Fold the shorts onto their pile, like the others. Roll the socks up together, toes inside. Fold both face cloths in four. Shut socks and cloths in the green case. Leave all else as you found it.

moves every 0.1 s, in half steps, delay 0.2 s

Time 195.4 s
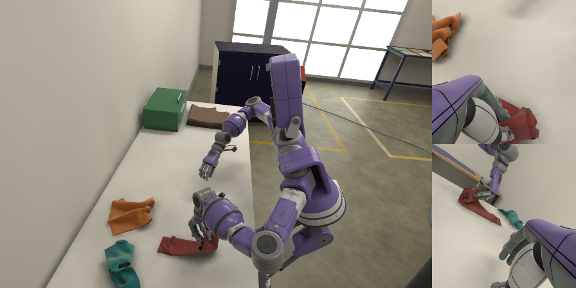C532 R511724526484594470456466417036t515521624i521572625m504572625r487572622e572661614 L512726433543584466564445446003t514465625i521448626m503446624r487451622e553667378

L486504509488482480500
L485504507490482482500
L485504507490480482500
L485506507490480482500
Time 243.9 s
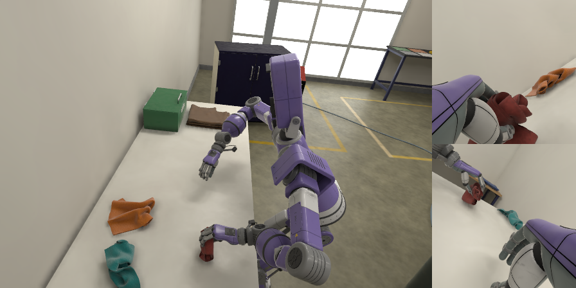C532 R511724526484594470456466417036t515521624i521572625m504572625r487572622e572661614 L512727430436577504577564497010t518461622i523435626m504437626r488441622e581664368

hold
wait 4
L500500500498500502500
hold
hold
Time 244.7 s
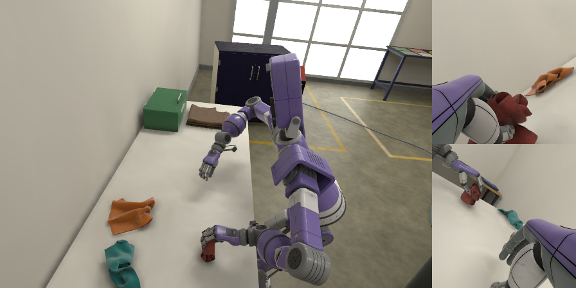C532 R511724526484594470456466417036t515521624i521572625m504572625r487572622e572661614 L513728430436577504577564496010t518461622i523435626m504437626r488441622e581664368

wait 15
L494498499500500498500r500503499
L486494501501500496500t500481492i497516494m500509496r500499500
L478490501501500494500t498500500i498505498m500500498r500493500
L474490501499500494500t497513502i499497499m500494499r500492499
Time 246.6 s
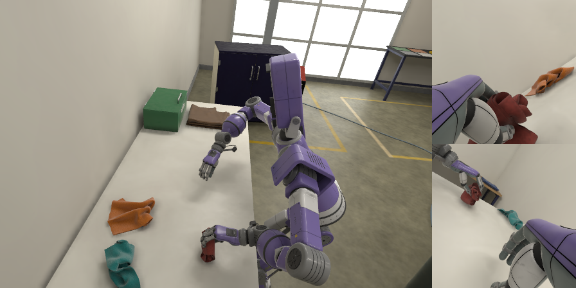C532 R511724526484594470456466417036t515521624i521572625m504572625r487572622e572661614 L513728430436577503577564496010t519461622i523435626m504437626r488441622e581664368

L472488502498500492500t497514501i500496499m500494499r500491499
L470488502500500492500t497512501i500495500m500495500
L469488500500500492500t498507500m500498500r500497500
L471490500500500492500t499504500i500499500
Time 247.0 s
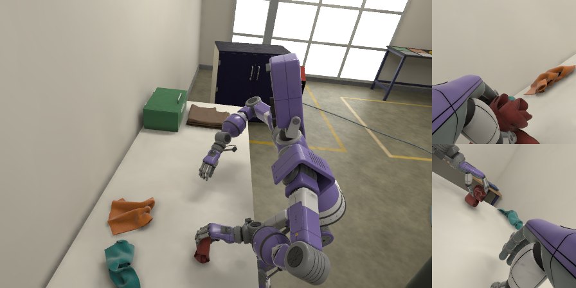C532 R511724526484594470456466417036t515521624i521572625m504572625r487572622e572661614 L508726430440580503580560496026t516473624i521432625m504432625r487433622e580663368

L474490501498500492500i500501500m500501500
L478490501499500494500t501494500i500502500r500505500
L482492502499500496500t502484498i500506499m500503499
L488494501t502476494i499511497m500505498
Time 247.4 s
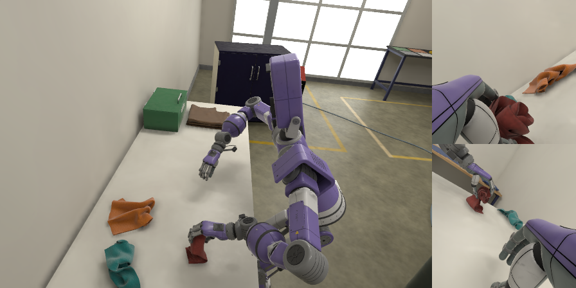C532 R511724526484594470456466417036t515521624i521572625m504572625r487572622e572661614 L502724430445584503583555496036t514480624i521430625m504430625r487430622e578662368

Lt502479494i499511497m500506498r500502500
Lt501491498i500505499m500504500r500503500
L500500500t501498500i500503500m500502500
Lt500500501i500502500m500501500r500503500
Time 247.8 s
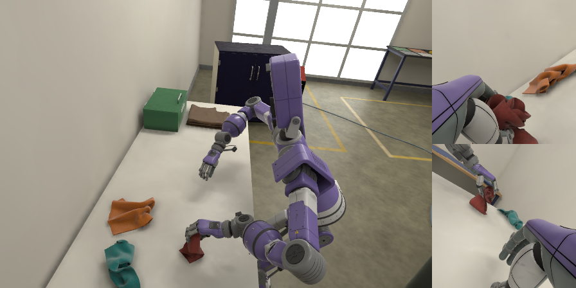C532 R511724526484594470456466417036t515521624i521572625m504572625r487572622e572661614 L499723430447585502584553495014t515464622i521436624m504434624r487434622e578662368

Lt500501500i500502500m500501500r500503500
Lr500503500
Lt500499500i500501500
Lt500500501
L500500500502500498500
L496496501500500492500t500499500m500500501r500499500
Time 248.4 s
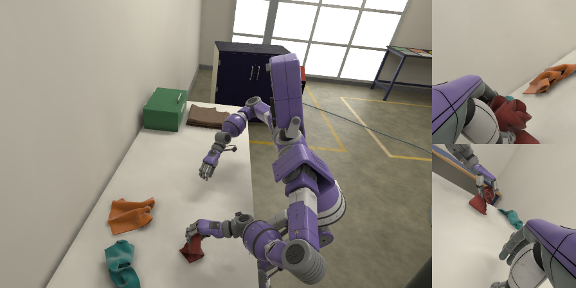C532 R511724526484594470456466417036t515521624i521572625m504572625r487572622e572661614 L499723430447584502584554496019t515469624i521435625m504435625r487439622e578662368

L492490502499500484500t500501500i500500501r500497500
L490484502497500478500r500496500
L488482502499500474500t500501500
L489482504498500472500
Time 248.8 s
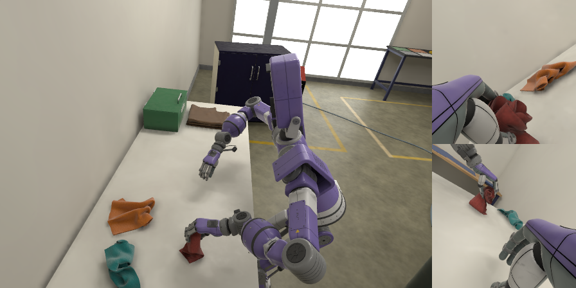C532 R511724526484594470456466417036t515521624i521572625m504572625r487572622e572661614 L499722430453588502588547496022t515471625i521435626m504435626r487437622e577661368

L489482504498500470500i500500499e480490502
L489484504500500469500e475490505
L488484502500500469500
L491488504498500470500
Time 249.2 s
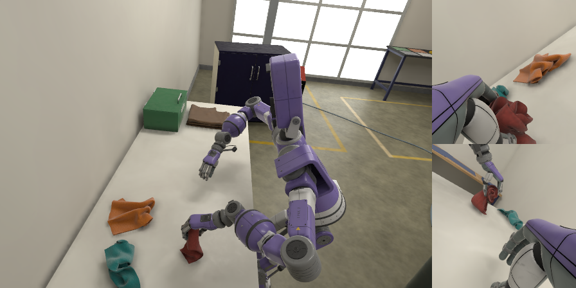C532 R511724526484594470456466417036t515521624i521572625m504572625r487572622e572661614 L497719431472596501596528495023t515473625i521435625m504435626r487435622e575659368

L491488506498500470500t500499499
L491490504500500469500
L491492504500500469500t500498499
L491492504498500472500
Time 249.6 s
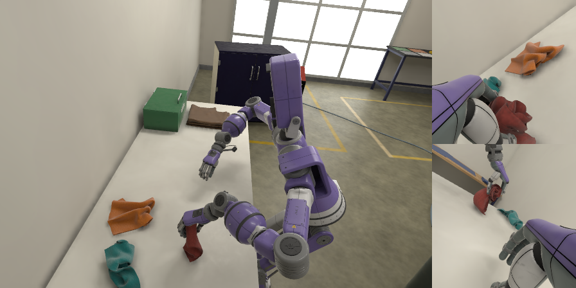C532 R511724526484594470456466417036t515521624i521572625m504572625r487572622e572661614 L496716432494600500600506495023t515473624i521434625m504435626r487435622e568659369

L491492504498500472500t499498500
L491492504498500470500
L491492504498500470500
L491494504498500470500
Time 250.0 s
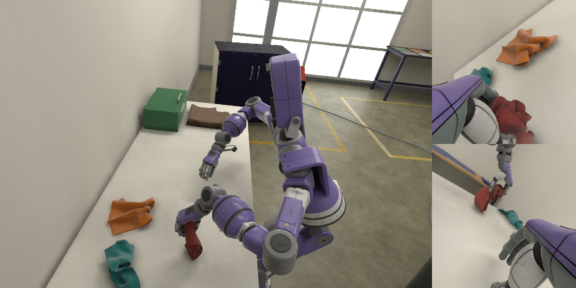C532 R511724526484594470456466417036t515521624i521572625m504572625r487572622e572661614 L494714433515599499599485495022t515472624i521434625m504435626r487435622e561660372

L491494504498498470500
L491496506498500470500t500499500
L493496506498500472500i500501501
L493496504498500472500t501499500
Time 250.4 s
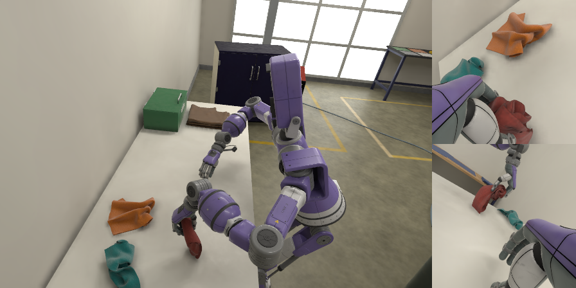C532 R511724526484594470456466417036t515521624i521572625m504572625r487572622e572661614 L494713433537593498593463496022t514472624i521434625m504435626r487435622e552661377

L493498504498500472500
L495500505499500474500
L495500503499500478500
L497500503498500482500i500501499
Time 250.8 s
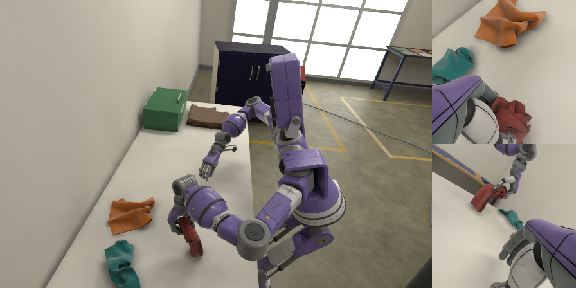C532 R511724526484594470456466417036t515521624i521572625m504572625r487572622e572661614 L493712434555584497583445496022t515472624i521435626m504435626r487435622e543662383

L498500502498500488500
Lt500498500
L500500500
hold
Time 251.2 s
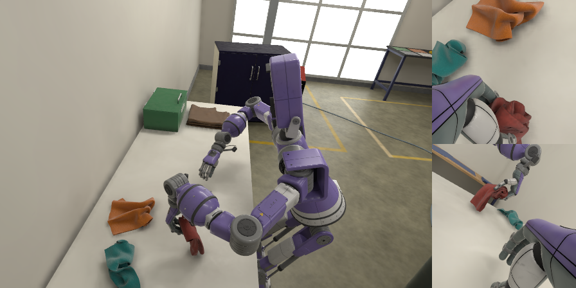C532 R511724526484594470456466417036t515521624i521572625m504572625r487572622e572661614 L493712435564577497577436496022t515472625i521435625m504435626r487435622e538662387

hold
Li501500500
Lt500499499
hold
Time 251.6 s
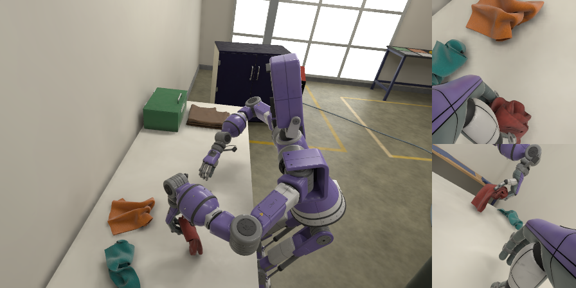C532 R511724526484594470456466417036t515521624i521572625m504572625r487572622e572661614 L493712435564577497577436496021t515471625i521435625m504435626r487435622e538662387

hold
hold
Li499500500
Li499500499
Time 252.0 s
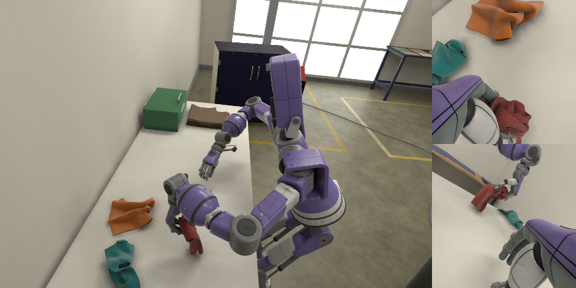C532 R511724526484594470456466417036t515521624i521572625m504572625r487572622e572661614 L493712435564577497577436496022t515471624i521435625m504435626r487435622e538662387

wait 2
Lt500499500
Lm500500499
L500502500502500498500t500497501i500501501m500504500r500505499
L504506499501500494500t500496500i500502501m500505500
L510512498500500490500t500495500i500504500
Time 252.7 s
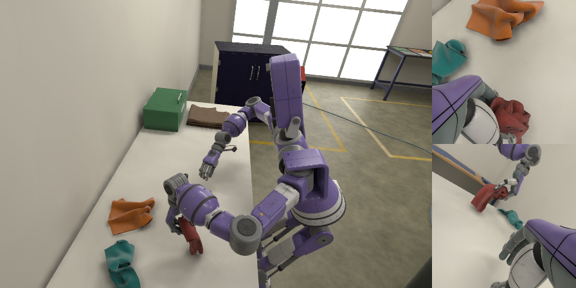C532 R511724526484594470456466417036t515521624i521572625m504572625r487572622e572661614 L493712435564577497577436496022t515472624i521434625m504435625r487435622e538662387

L516520497499500486500i500502499m500501499r500502500
L518526496498500482500t501483495i500508497m500505498r500504500
L518526496498500480500t503472489i499514495m500508496r500504500
L518526496498500480500t503474489i499514496
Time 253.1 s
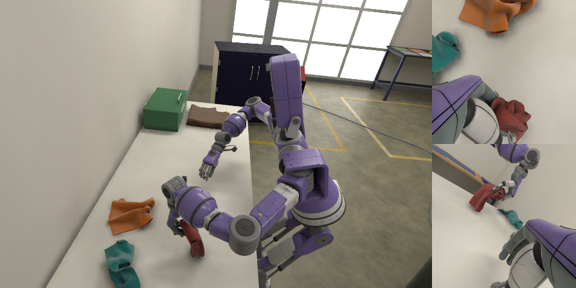C532 R511724526484594470456466417036t515521624i521572625m504572625r487572622e572661614 L495715434570571497571430496017t515469625i521436625m504438625r487439622e538663388

L518526496500500480500t502478491i499512496m501507497e492506510
L520526496499500478500t502483493i500509497m501506498
L515524495498500480500t502484494
L518526496498500480500t502485495i500508498m500505499r500502500
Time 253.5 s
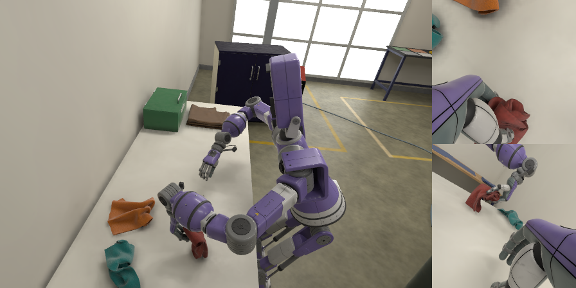C532 R511724526484594470456466417036t515521624i521572625m504572625r487572622e572661614 L499720434580560496560420497011t515464624i520439624m504440624r487441622e536666390

L518526496499500478500i500507498
L520526496499500478500t501486495
L519524494498500480500t501487496i500506499r501502499
L519524494498500480500t501488497i500505499m500504499
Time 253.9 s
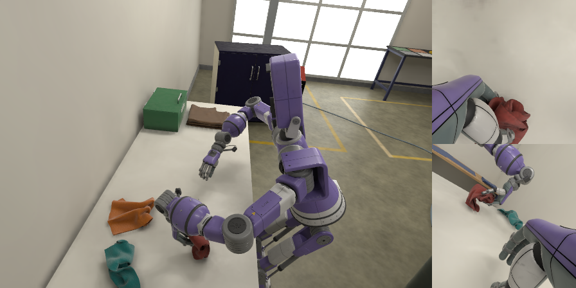C532 R511724526484594470456466417036t515521624i521572625m504572625r487572622e572661614 L503725433589546496546411497011t515466624i521439625m504440625r487442622e534669393

L522524495499500478500t501490497
L522524495499500478500t500494499i500502500m500502500r500502500e493506514
L522524495497500478500t500495499e487502517
L519520494498500480500t500496499i499501500e493504514
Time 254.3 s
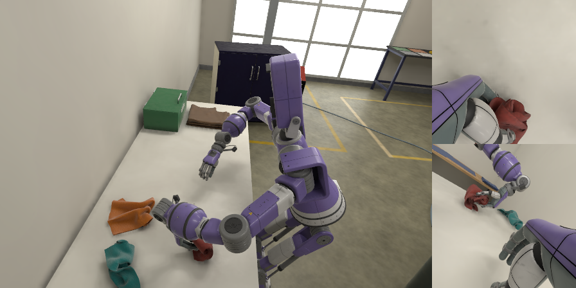C532 R511724526484594470456466417036t515521624i521572625m504572625r487572622e572661614 L508729432595532496532405498012t516467625i521439625m504440625r488443622e533672396

L519518494498500482500r500502500e495510513
L518516496499500486500e496508511
L514514497500500490500t499495499e494504509
L510510498500500492500e495500505
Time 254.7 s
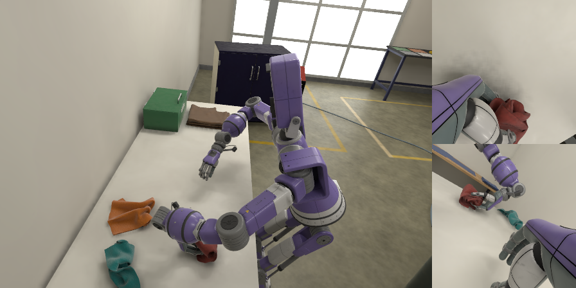C532 R511724526484594470456466417036t515521624i521572625m504572625r487572622e572661614 L513733430598518495518402499014t516468625i521438626m504440626r487444622e531674400

Lt499495499
Lr500502499
hold
hold
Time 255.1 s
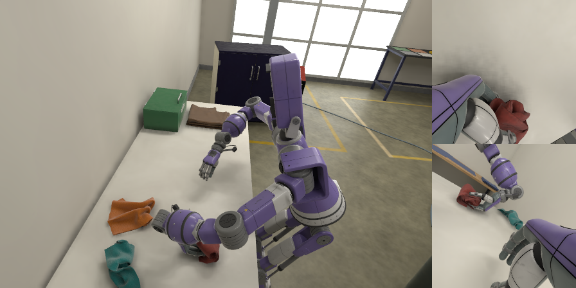C532 R511724526484594470456466417036t515521624i521572625m504572625r487572622e572661614 L514734430599515495515401499014t516469625i520438626m504443625r487444622e530674400

L502498500
L502494500t499497499i501500500m500497500r500498500e500492498
L500492500t499503499i501495500m500491500r500491500e496486499
L500490500t499508499i500491500m500488500r501489500e496484499
L500488500t500509499i500491500m500489500r500486500
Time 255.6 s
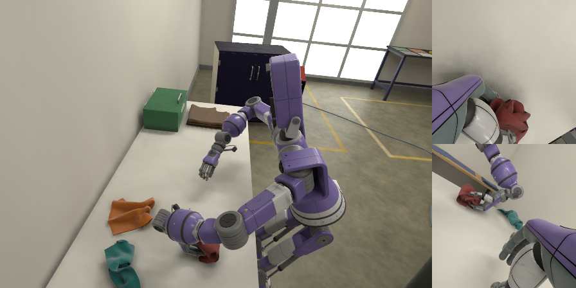C532 R511724526484594470456466417036t515521624i521572625m504572625r487572622e572661614 L514733430599514495514401499016t516470625i521437626m504440626r487443622e530673400

L500490498t500507500m501490500r500490500
L498492498t500503500m501493500
L494494501
L474496501499500506500i500501500
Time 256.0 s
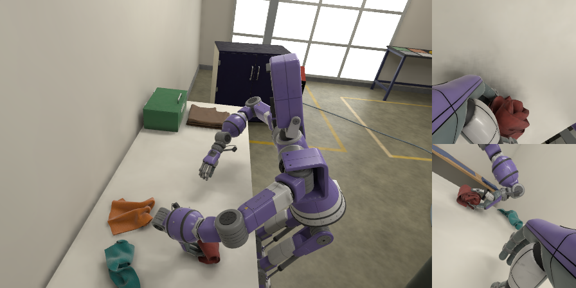C532 R511724526484594470456466417036t515521624i521572625m504572625r487572622e572661614 L514731430599514495514401499037t515479625i521427626m504427625r487428622e530670399

L449496503501500516500t500499500m500501500
L431494504503500524500m499503500
L426490506501500526500
L429480505500500529500m500502500
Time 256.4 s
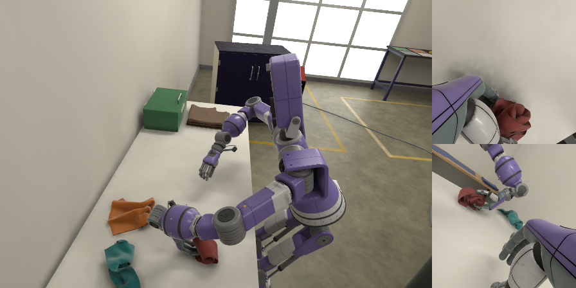C532 R511724526484594470456466417036t515521624i521572625m504572625r487572622e572661614 L507730430598521496521402499038t515479625i521428626m505425625r487427622e528670402

L444468504500502531500
L462456502503502532500
L475448499503500532500e516456460
L485448499502498530500
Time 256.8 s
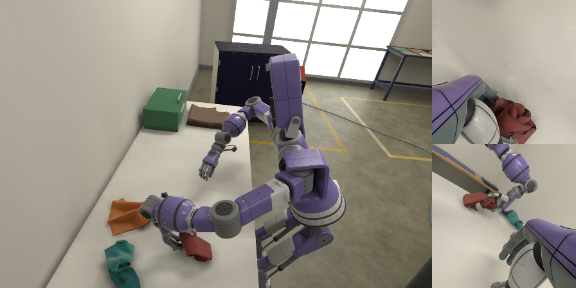C532 R511724526484594470456466417036t515521624i521572625m504572625r487572622e572661614 L493726431591541495541409498036t515479625i521428626m504428625r487427622e525666405

L492458502501500524500
L496476501501500514500
hold
hold
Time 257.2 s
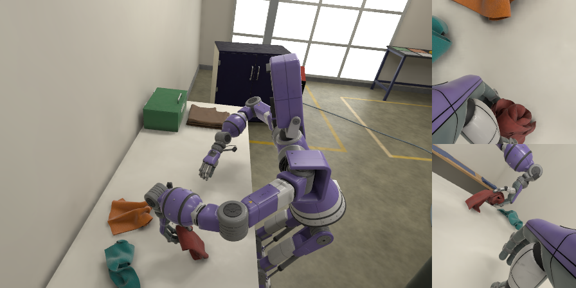C532 R511724526484594470456466417036t515521624i521572625m504572625r487572622e572661614 L490717431581558496558419497036t515479625i521428626m504428625r487427622e529658397

hold
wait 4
L506494501500500502500t500498500i500503500m500502500r500502500
L513488501499500504500t500495500i500505500m500505500r500506500
L521482502500500508500t500498500i500502500m500502500
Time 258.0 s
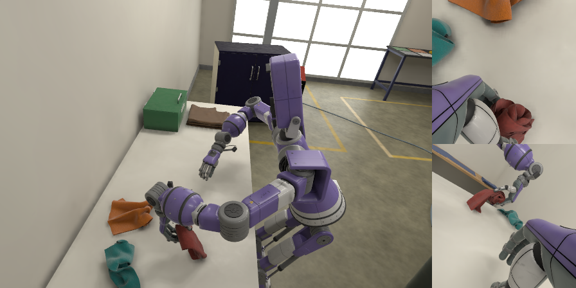C532 R511724526484594470456466417036t515521624i521572625m504572625r487572622e572661614 L490717431581559496559419497036t515479625i521428626m504428625r487427622e530657396

L526484505500500510500t501486497i500509498m500504499r500507500
L531490504t502474491i499516495m500508497r500506500
L533500503501500504500t503472490i499517495m500509497
L533508501t501484495i499510497m500505499r500504499
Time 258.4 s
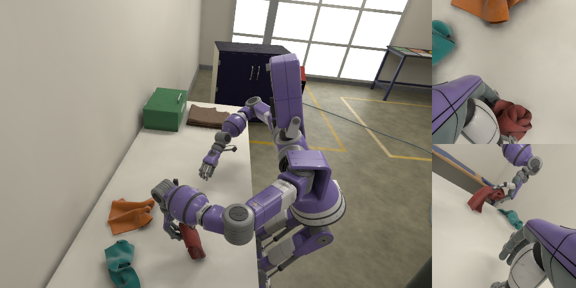C532 R511724526484594470456466417036t515521624i521572625m504572625r487572622e572661614 L494714432577563496563422497026t515473624i521433625m504431625r487433622e533656391

L531512500t501493498i500507498m500502500
L530516498499500496500t500500501i500504500m500500501r500504500
L528520498501500494500t499508502i500500501m500499501
L526522499500500492500t499506502r500503500
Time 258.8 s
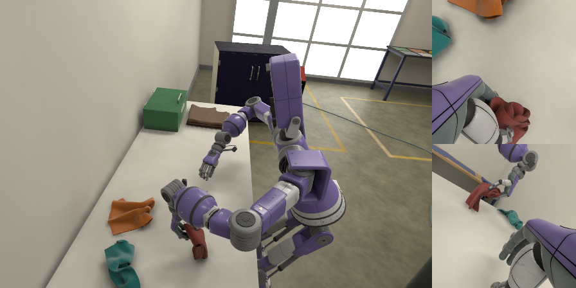C532 R511724526484594470456466417036t515521624i521572625m504572625r487572622e572661614 L500715432576565496565424497012t516463622i521437624m504436624r487437622e538656387

L524524497500500490500t499502501i500501500r500503499
L524526497500500490500m500501500
L522526495500500490500
L522528495498500490500i500502500
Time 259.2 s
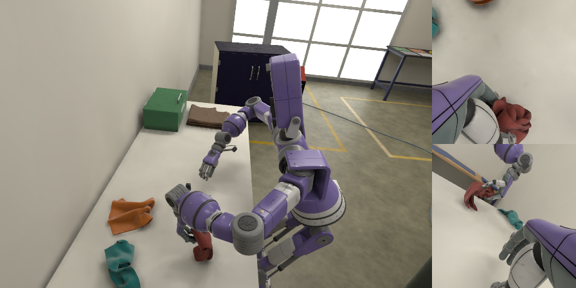C532 R511724526484594470456466417036t515521624i521572625m504572625r487572622e572661614 L506720432580560496560420497020t515471625i521437626m504435625r487440622e540658385

L522528495498500490500r501502500
L522526497500500490500m500501500
L524524497500500490500t500498499e502504500
L524524497500500492500
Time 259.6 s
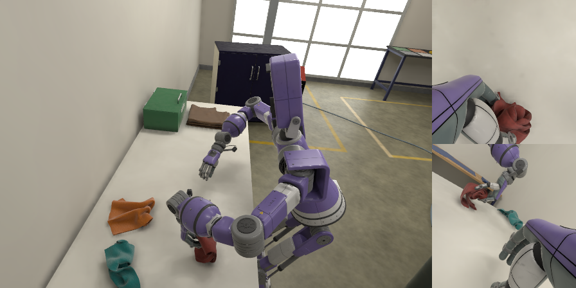C532 R511724526484594470456466417036t515521624i521572625m504572625r487572622e572661614 L511725431584554496554416498019t515471625i521437626m504436625r487441622e540661385

L524524497500500492500
L522522497500500490500
L520520498498500492500
L514514497499500494500
